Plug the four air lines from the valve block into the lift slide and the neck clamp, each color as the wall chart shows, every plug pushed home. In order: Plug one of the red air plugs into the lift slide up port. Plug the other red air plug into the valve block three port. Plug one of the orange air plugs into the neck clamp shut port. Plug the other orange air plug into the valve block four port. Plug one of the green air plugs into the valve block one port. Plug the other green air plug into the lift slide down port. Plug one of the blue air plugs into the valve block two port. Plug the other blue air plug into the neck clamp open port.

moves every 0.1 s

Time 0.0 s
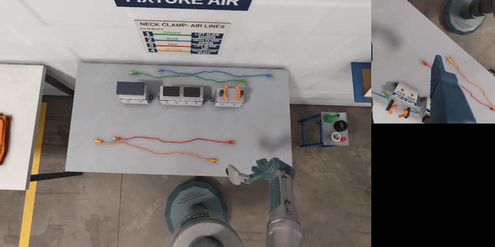C580 R577756243500600500406500466090e544622186

R499499499500500500460
R495498499500499500460
R489497501501498500460
R477494504502496501500
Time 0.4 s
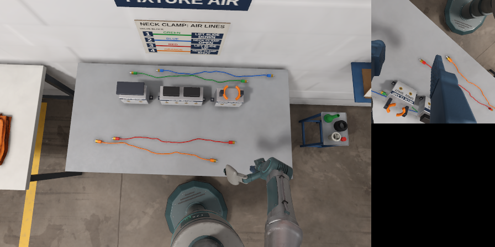C580 R574756244500600501407500464064e542622186

R464492506504493501460
R455491508505491501477
R449490510505490502500
R447489511504490503500
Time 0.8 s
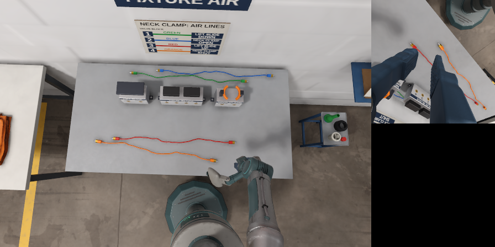C580 R554752248498600507412501452028e534619182

R447489511504490503500
R447489511505489503500
R446489510505489504500
R445489510504489504500
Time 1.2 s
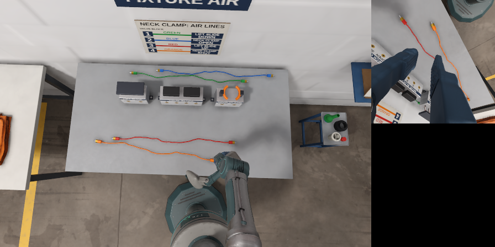C580 R531748253493599512421502439028e527617178

R445489511504489504500
R446489511505489504500
R446489511505489505500
R446488511504490505500
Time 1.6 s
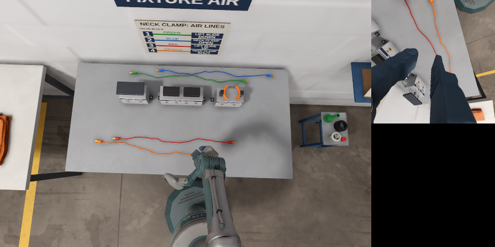C580 R508744258486598516432503427028e521617176

R446488511504490505500
R445489511504489505500
R446489510503489505500
R446489511503489505500
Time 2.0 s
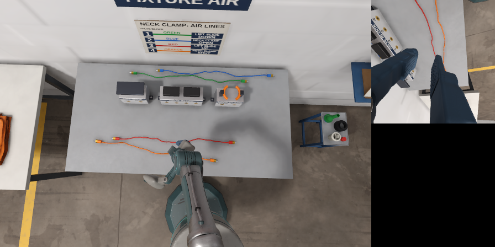C580 R485739262478596518444503417028e516617178

R446488511504489505500
R446488511503489505500
R446489510503489506500
R446489511503489506500
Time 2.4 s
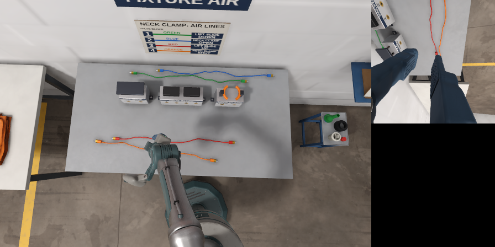C580 R461735267469594518458503409028e510619182

R446488511503489506500
R446488511502489506500
R446489510502489506500
R446489510502489506500
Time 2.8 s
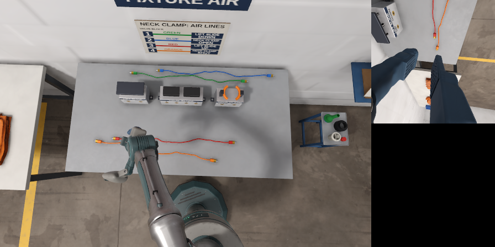C580 R438731271460591514473503404028e503623188

R446488510502489506500
R447488510502490506500
R449488510502490506500
R454489509502491505500
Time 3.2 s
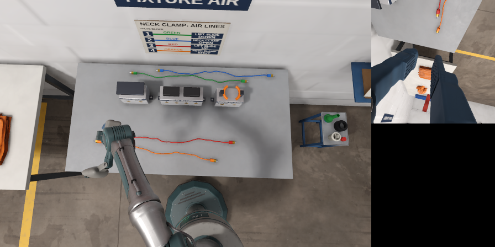C580 R415726276452587510487504401028e494628195

R462491508501492504500
R473493505501494504500
R484495503501496503500
R493497501
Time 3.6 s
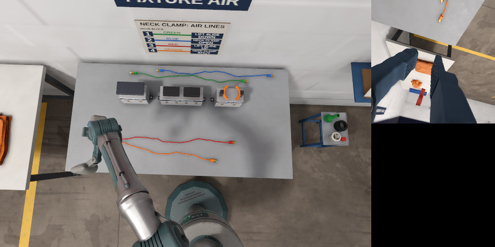C580 R404725278449586506495504400028e488633200

hold
R501498500500500501500
hold
hold
hold
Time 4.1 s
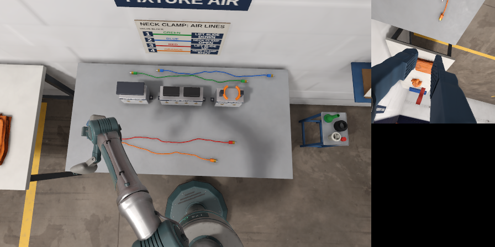C580 R403724278448585506495504400028e488633200

hold
R503498498
hold
hold
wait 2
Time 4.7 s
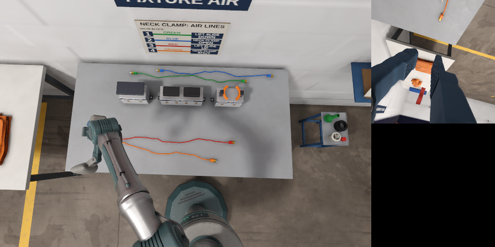C580 R404724278448585506495504400028e488633200

R502500499
R502503499e499507502
R501507499e499511502
R501510499e499515502
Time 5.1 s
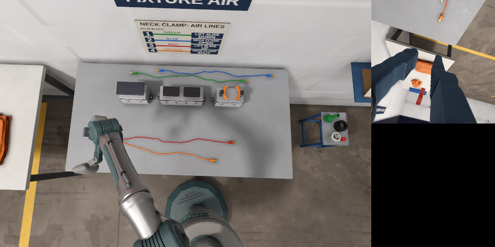C580 R404727278448585506495504400028e488635200

R501513499e499517502
R502517499e499521502
R502520499e499523503
R501523499e498524503
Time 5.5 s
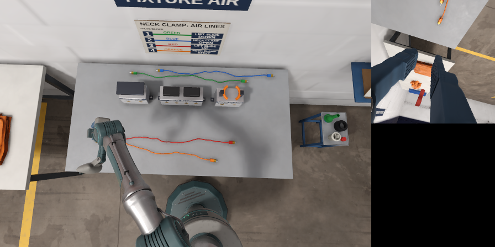C580 R404736278448585506495504400028e488643200

R501524499e498524504
R501523499e498523503
R502520499e499522503
R502518499e499522502
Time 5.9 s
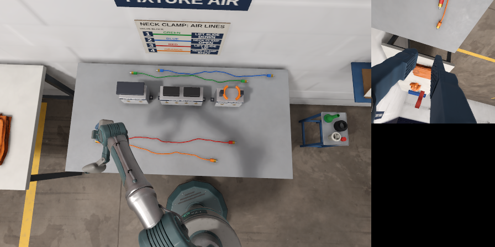C580 R404746278448585506495504400028e488652201

R501518499e499523502
R501519499e499523502
R501518499e499523502
R502519500e499523502
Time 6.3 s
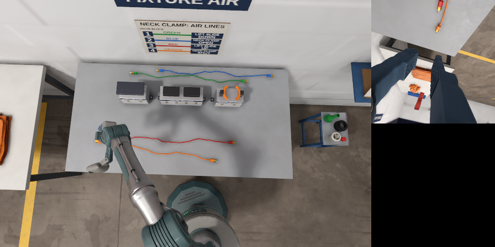C580 R404755278448585506495504400028e488661201

R502520500e499523503
R501520499e499522502
R501518499e499522502
R501518499e499522502
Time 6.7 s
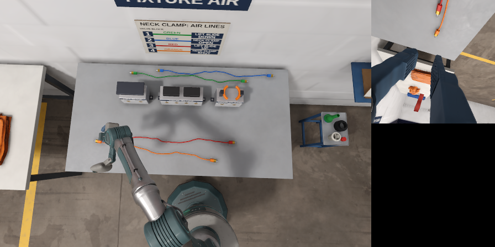C580 R404764278448585506495504400028e488670201

R501518499e499522502
R501520499e499522502
R501519499e499522502
R502519499e499522502
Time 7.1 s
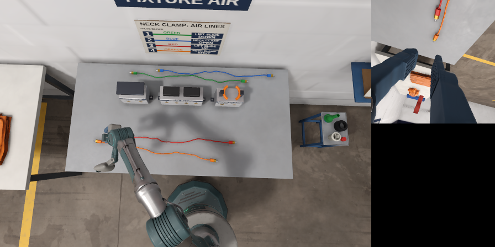C580 R404773278448585506495504400028e488679201

R502518499e499522502
R501518499e499522502
R501517499e499522502
R501519499e499522502
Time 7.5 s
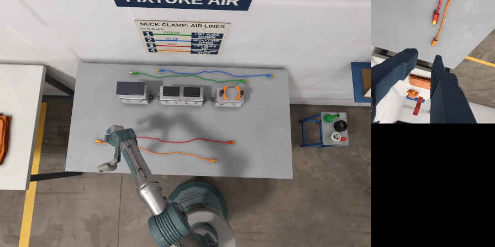C580 R404781278448585506495504400028e488688201

R501519500e499522502
R501520500e499522502
R501518499e499522502
R501518499e499522502
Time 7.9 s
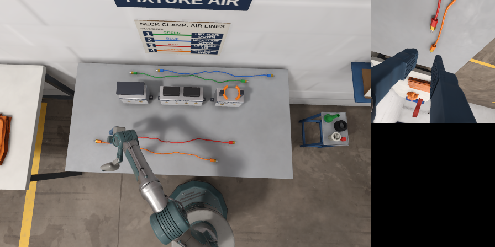C580 R404790278448585506495504400028e488697201

R501518499e499522502
R501519499e499522502
R502519499e499522502
R502519499e499522502
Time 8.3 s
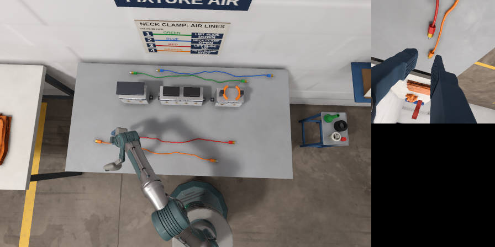C580 R404799278448585506495504400028e488705201

R501518499e499522502
R501519500e499522502
R501519500e499522502
R501518499e499522502
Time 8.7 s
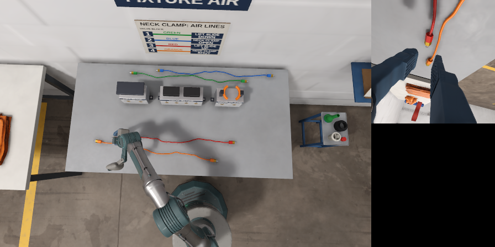C580 R404808278448585506495504400028e488714201

R501517499e499522501
R501516499e500522501
R501513499e500520500
R501509499e500515501
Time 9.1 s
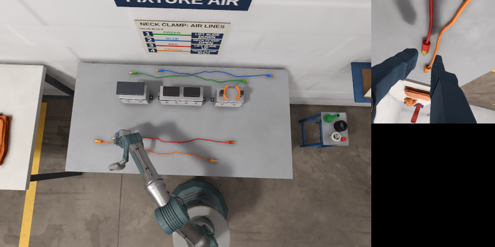C580 R404815277448585506495504400028e488723200

R501505500e499509502
R501502500e499505502
hold
hold
hold
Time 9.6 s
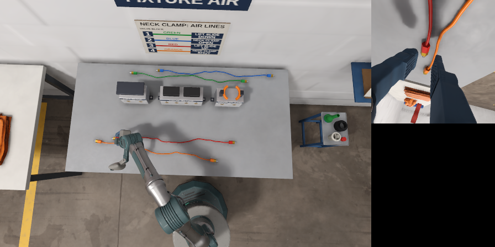C580 R404816278448585506495504400028e488725200

R500503502
R498507504500499500500
R495513505500498500500
R492516505500497500500
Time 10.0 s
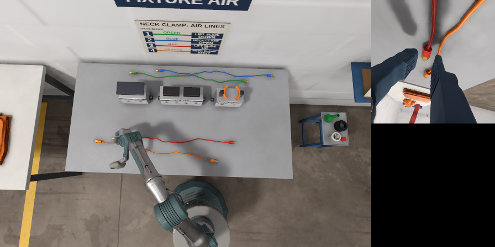C580 R402820280448585505497504400028e486727203

R491516504
R493514502
R495508500
R498504500
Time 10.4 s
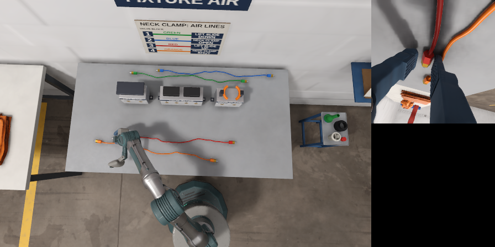C580 R399826280448585504498504400028e483731206

R500501500
hold
hold
R501499499501500501472
hold
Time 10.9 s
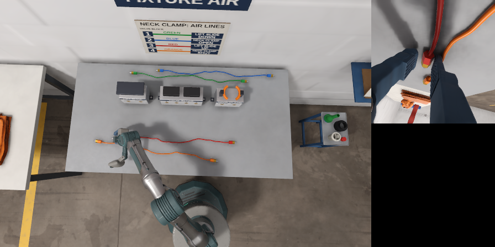C580 R399826281447585505498505400027e483731206

R501500499500500500500
hold
hold
hold
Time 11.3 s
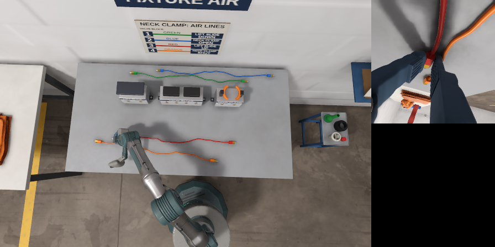C580 R399826281448585505498505400014e483731206

R502496499
R503490499
R505482501500503500500
R508477503500509500500
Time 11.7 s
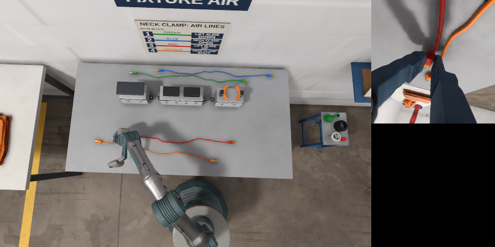C580 R400821281448585507495505400014e484730205

R509477506500514500500
R508481508500517500500
R507486510499518500500
R506487512500518500500
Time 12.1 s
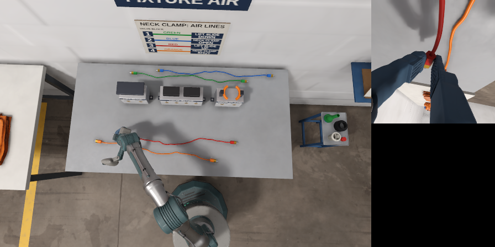C580 R403814285451585519470503405014e487726200

R506489514500518500500
R506490515500518500500
R506491516500518501500
R507492516500518501500
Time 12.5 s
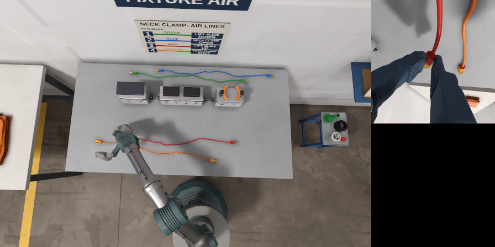C580 R405811292457585531445502416014e486725199

R507493516500518500500
R507495516500518500500
R507497516501518500500
R508498517501518500500
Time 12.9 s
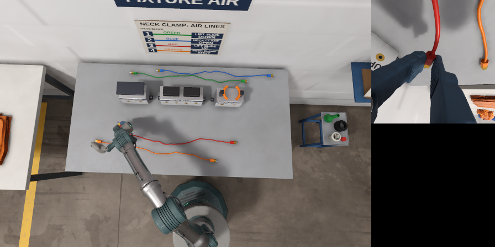C580 R408809299467585541425502434014e485726200

R508500517500518500500
R507501517500518501500
R507502516500518501500
R507502515500518500500
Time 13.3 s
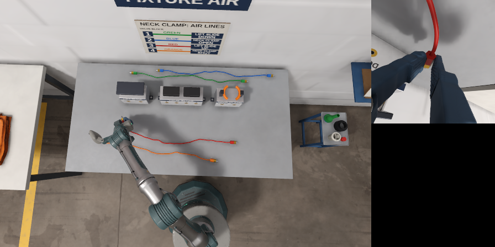C580 R410811307478585547410501457014e482730203

R507502515501518500500
R507504515501518501500
R506504515501518501500
R506503516500518500500
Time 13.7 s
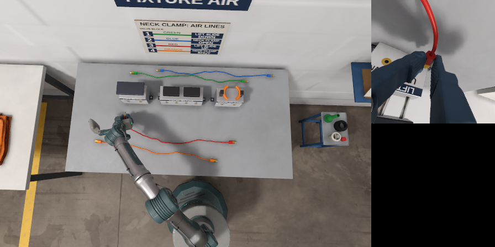C580 R412813314491585552402501483014e477735207

R505504516500516500500
R504506518501512500500
R504505517501508500500
R503504513
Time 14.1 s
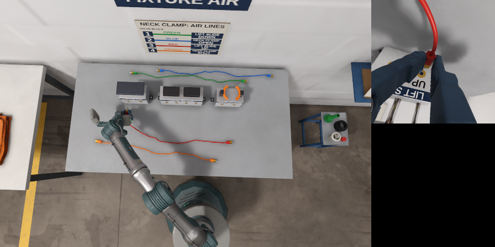C580 R414815321500585552400501499014e472744213

R502501508
hold
hold
hold
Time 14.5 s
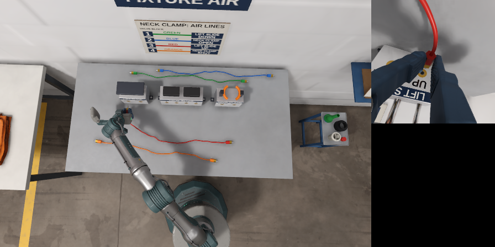C580 R414816323500585553400501499014e472745214

R501499499
R501499500
R502498503500501501500
R503496508
R503497512
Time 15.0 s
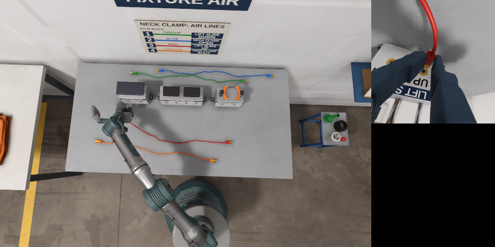C580 R414815325500585552400500500014e472747216

R501498514
R501498512
R502498508
R502498506
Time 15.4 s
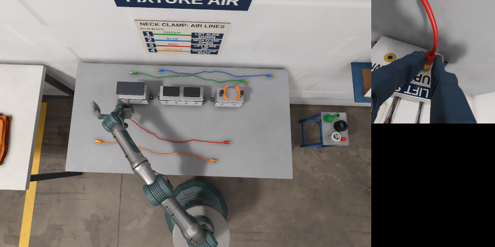C580 R414815330500585552400500500014e471752219

R501499507501500501500
R501499510
R501499512
R501499511
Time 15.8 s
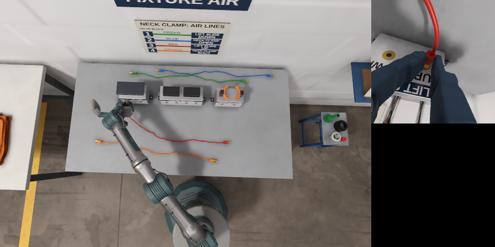C580 R414815332500586552400500500014e470756222

R502499512
hold
hold
R501501504
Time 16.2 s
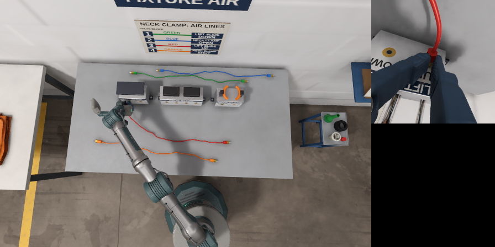C580 R414815333499586552400500499007e470758223

R501501500
R501501497
R501502496
R501502496
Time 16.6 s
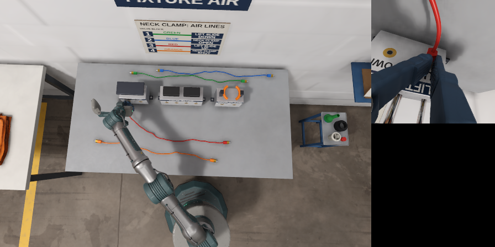C580 R414815333499585553400499499003e471754221

hold
hold
hold
R501500498500500499524
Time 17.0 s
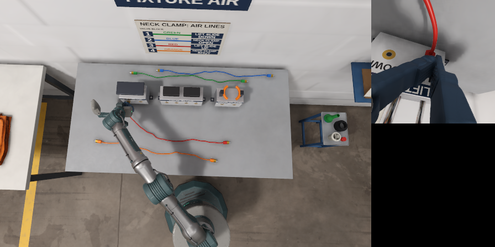C580 R414815332499585553400499500000e471754221

hold
R502499499
hold
hold
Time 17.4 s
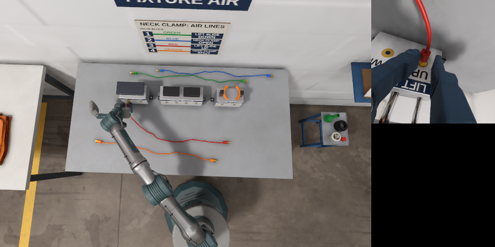C580 R413815331500585553400500500024e470754220

hold
R500498500
R499496499
R499498500500500501500
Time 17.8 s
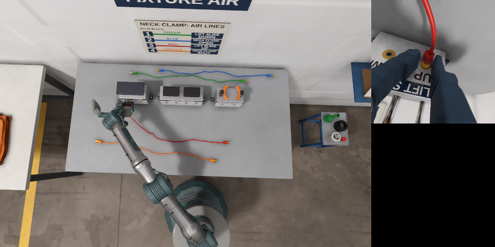C580 R414816333500585553400500500024e471755221

R500501499498501501500
R501502497496501500500
R501503496495501500500
R501502496496501500500
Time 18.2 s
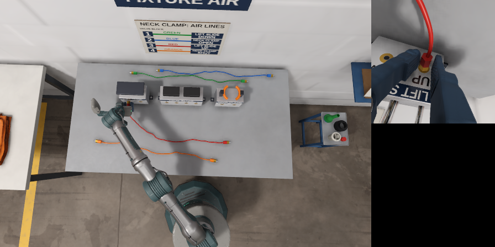C580 R413817332500588548400500501024e470758223

R501500497498501500500
R501499498
hold
hold
R502499499500500500476
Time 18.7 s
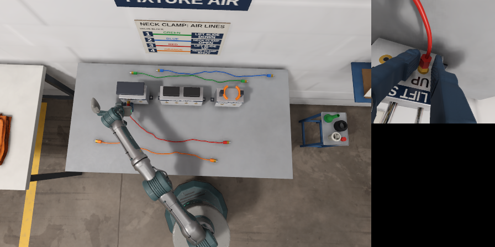C580 R413817332501588547400500502024e469760224

R503499499
hold
hold
hold
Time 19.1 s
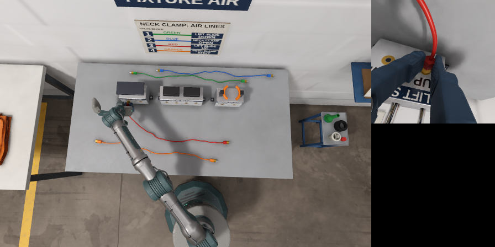C580 R414818332501588547400500502015e469760224

hold
R499498502
R499498506
R499498508
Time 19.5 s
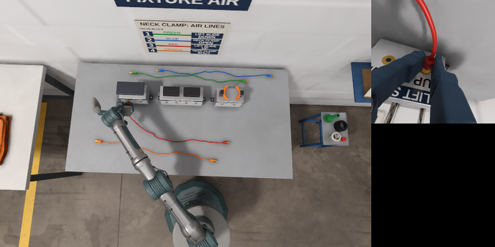C580 R414818332502589546400501503015e469762225

R499499509
hold
hold
R499499503
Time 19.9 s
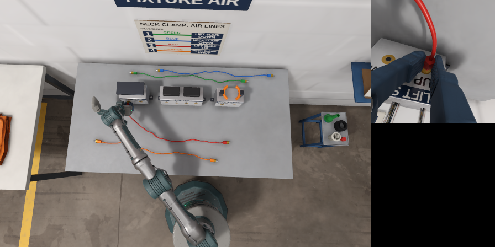C580 R414817332502589546400501503015e468765226

R499499499
R499499497
R499499495500499501500
hold
